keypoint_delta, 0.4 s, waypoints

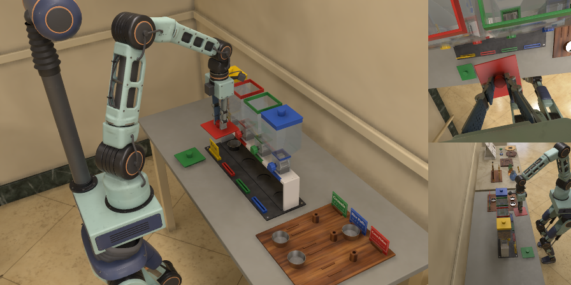R -47 892 1431, -5 100 4, 53 6 -84, 27. Base. Camera 1945, -4 57 82, 100 8 0

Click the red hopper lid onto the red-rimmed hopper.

R533371541513500480485498524 B500500500
